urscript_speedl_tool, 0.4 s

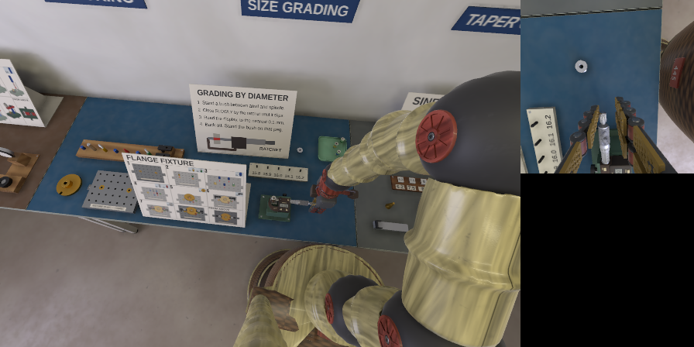R 210 841 254, 0 100 2, -12 1 -99, 27. Camera 937, 0 91 42, 100 0 0

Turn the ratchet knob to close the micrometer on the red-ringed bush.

speedl(in_tool([-0.001, 0.000, 0.018, 0.00, 0.00, 0.00]), a=5)
rq_move(204)
